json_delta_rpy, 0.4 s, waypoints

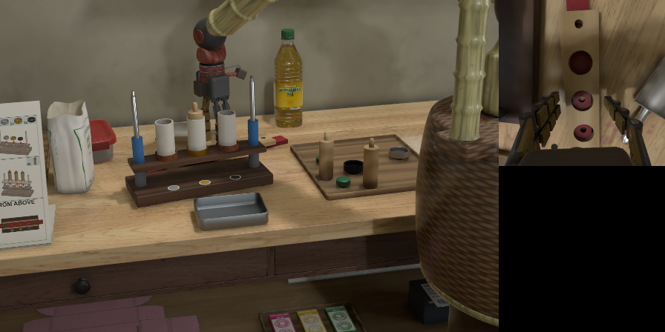R 792 268 49, -1 0 -100, 100 5 -1, 83. Camera -885 1020 742, 82 -42 -39, -46 -89 -3

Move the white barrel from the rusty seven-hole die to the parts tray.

{"arm": {"position": {"x": -33.5, "y": 92.0, "z": 129.5}, "rotation": {"roll": -0.1, "pitch": 0.1, "yaw": -7.0}, "grip": 0.45}}
